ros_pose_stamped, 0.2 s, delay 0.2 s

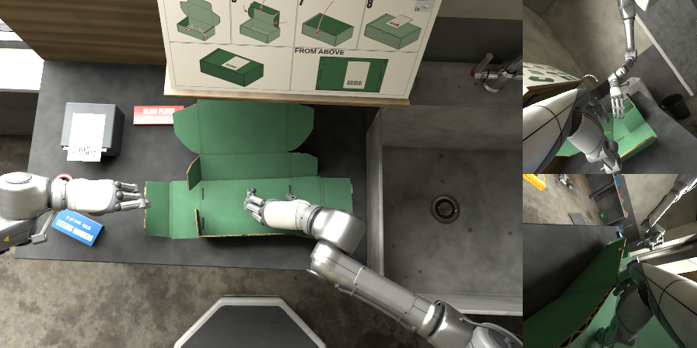R 536 -55 18, 54 15 -83, -10 99 11, 68, tips 12 8 133, 25 92 135, 6 93 135, -11 94 131. L 507 241 106, 3 -53 -85, -4 85 -53, 23, tips 15 -24 123, 17 -78 123, 6 -47 81, -11 -43 71. Base. Camera 381 -25 1079, 20 0 -98, 1 -100 1
right_pose: {position: {x: 0.5358, y: -0.0551, z: 0.0179}, orientation: {x: -0.033, y: 0.956, z: 0.067, w: 0.283}}
right_gripper: {position: 0.0681}
right_thumb: {thumb_x: 0.0117, thumb_y: 0.0085, thumb_z: 0.1333}
right_index: {index_x: 0.0247, index_y: 0.0923, index_z: 0.1355}
right_middle: {middle_x: 0.0063, middle_y: 0.0933, middle_z: 0.1352}
right_ring: {ring_x: -0.0115, ring_y: 0.0943, ring_z: 0.1313}
left_pose: {position: {x: 0.5065, y: 0.2408, z: 0.1059}, orientation: {x: -0.022, y: 0.961, z: -0.276, w: 0.008}}
left_gripper: {position: 0.0226}
left_thumb: {thumb_x: 0.0152, thumb_y: -0.0237, thumb_z: 0.1226}
left_index: {index_x: 0.0170, index_y: -0.0781, index_z: 0.1234}
left_middle: {middle_x: 0.0065, middle_y: -0.0469, middle_z: 0.0806}
left_ring: {ring_x: -0.0107, ring_y: -0.0435, ring_z: 0.0713}
base: {forward: 0.0000, left: 0.0000, turn_left: 0.000}

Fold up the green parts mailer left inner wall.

right_pose: {position: {x: 0.5355, y: -0.0547, z: 0.0086}, orientation: {x: -0.036, y: 0.958, z: 0.052, w: 0.281}}
right_gripper: {position: 0.0715}
right_thumb: {thumb_x: 0.0117, thumb_y: 0.0097, thumb_z: 0.1337}
right_index: {index_x: 0.0297, index_y: 0.1013, index_z: 0.1355}
right_ring: {ring_x: -0.0114, ring_y: 0.0946, ring_z: 0.1313}
left_pose: {position: {x: 0.5071, y: 0.2414, z: 0.1057}, orientation: {x: -0.022, y: 0.961, z: -0.276, w: 0.008}}
left_gripper: {position: 0.0441}
left_thumb: {thumb_x: 0.0112, thumb_y: -0.0060, thumb_z: 0.1329}
left_index: {index_x: 0.0184, index_y: -0.0992, index_z: 0.1350}
left_middle: {middle_x: 0.0055, middle_y: -0.0589, middle_z: 0.1135}
left_ring: {ring_x: -0.0112, ring_y: -0.0465, ring_z: 0.0984}
base: {forward: -0.0001, left: 0.0000, turn_left: 0.000}
